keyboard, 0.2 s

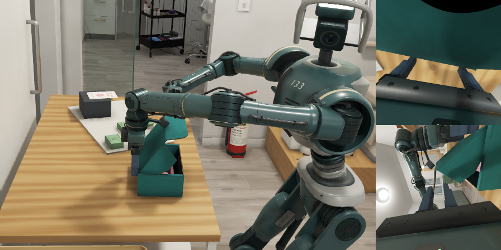R -1 602 1444, 7 0 -100, -11 99 -1, 24. L -108 708 1284, -1 100 1, 8 1 -100, 100. Base. Camera 1639, 3 40 91, 100 -8 0

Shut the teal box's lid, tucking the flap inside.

R> d1 w1
